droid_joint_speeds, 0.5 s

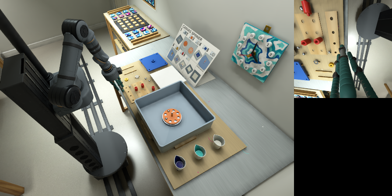R joints 90 -135 43 122 -53 12 141, 338 71 884, 19 0 -98, -74 -65 -15, 31. Torso joints 828. Base. Camera 228 -768 1737, 21 60 -77, 90 -43 -9

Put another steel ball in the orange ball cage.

[0.09, -0.05, 0.10, -0.08, -0.06, -0.02, 0.14, 0.76, 0.000, 0.000, 0.000, 0.000]
